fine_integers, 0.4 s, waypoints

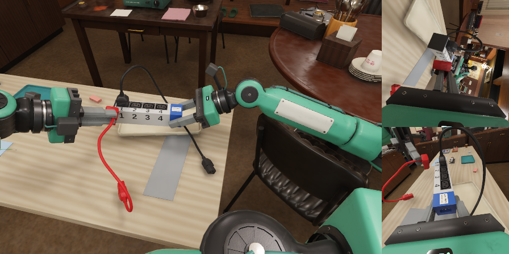R 443 448 109, -21 90 -39, 97 23 1, 45. L 340 569 178, 61 -66 -44, 30 -32 90, 9. Camera -14 297 552, 69 16 -71, 22 -98 0
44338,44772,10919,-12892,-16342,-8632,4516,34000,56925,17769,19186,7454,4658,897

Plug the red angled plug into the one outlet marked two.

44331,44774,11001,-12822,-16287,-8676,3509,35200,53185,19927,16689,4771,4525,0
